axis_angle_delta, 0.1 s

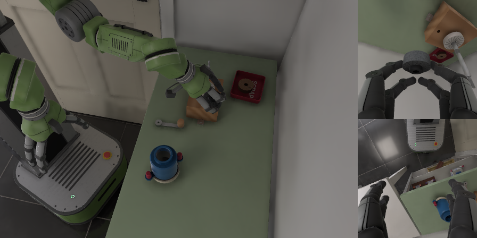R 374 -109 236, 0 0 -100, 0 100 0, 126, tips 18 -74 147, 18 74 147, -18 74 147, -18 -74 147. L 626 259 200, 44 43 -79, -70 71 0, 49, tips 19 31 147, 18 -34 147, -18 -10 141, -18 9 141. Base. Camera 824 -256 918, -29 45 -84, 85 53 0

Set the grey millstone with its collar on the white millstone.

right position: 0.0 0.0 0.0; rotation: -0.09 -1.00 -0.02 0.1
left position: -2.5 3.5 3.4; rotation: 0.02 0.01 1.00 14.9; gripper: 3.4; thumb: 0.0 -1.8 -0.5; index: 0.0 2.7 -0.6; middle: 0.0 0.0 0.0; ring: 0.0 0.0 0.0
base: 0.0 0.0 0.0
